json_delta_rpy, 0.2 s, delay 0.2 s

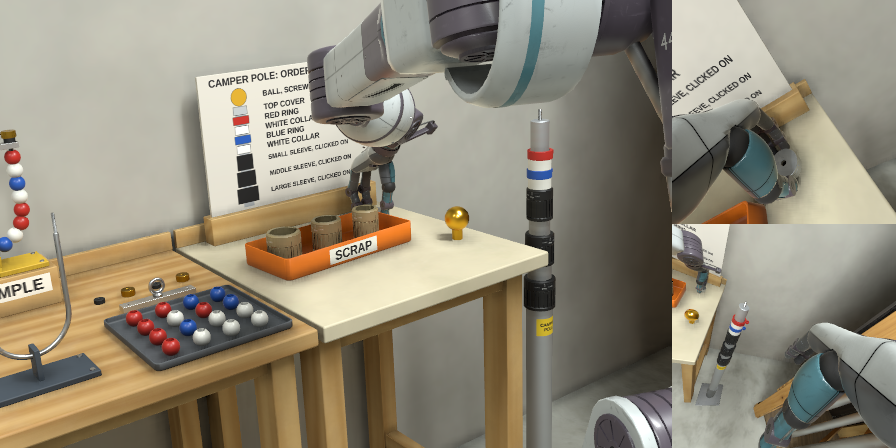R 540 -364 1165, 0 0 -100, 100 0 0, 119, tips 21 -14 152, 30 130 154, 6 130 155. L 989 135 846, 0 -1 -100, -88 -48 1, 40, tips 21 -26 153, 30 -87 155, 6 -85 154. Camera -815 522 1367, 95 -15 -29, -18 -98 -7

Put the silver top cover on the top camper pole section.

{"right": {"position": {"x": 0.2, "y": 0.2, "z": 0.0}}, "left": {"position": {"x": -16.5, "y": -21.4, "z": 37.5}, "grip": 0.21}}
